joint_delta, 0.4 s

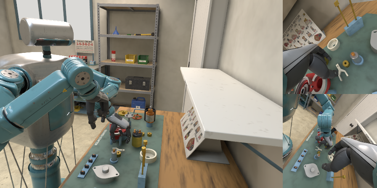R joints 73 58 -33 105 104 -94 -30, 463 -269 1037, -1 0 -100, 27 96 0, 23, tips 15 20 125, 15 73 125, 6 43 74. L joints 84 -6 -87 85 36 -98 95, 502 -100 863, 0 0 -100, -99 -14 0, 28, tips 15 -17 124, 15 -76 125, 6 -44 74. Torso joints 239. Base. Camera 689 -817 1327, -13 95 -30, 99 15 4

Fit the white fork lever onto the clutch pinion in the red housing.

Rt500500500i500500500m500501500 L496499497495495502503499t500500500i500501500m500500500 B500500500
